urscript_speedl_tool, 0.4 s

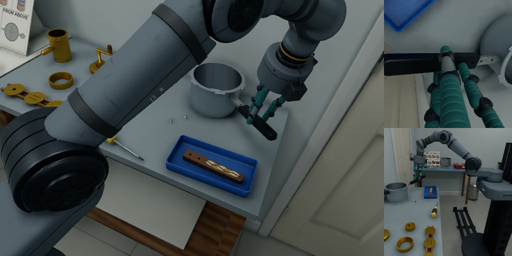R 216 471 553, -7 98 21, -97 -12 23, 32. Base. Camera 592, 7 69 72, 99 -10 0

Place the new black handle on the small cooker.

speedl(in_tool([-0.006, -0.002, 0.008, 0.00, 0.00, 0.00]), a=5)
rq_move(207)
set_base([0.000, 0.000, 0.000])
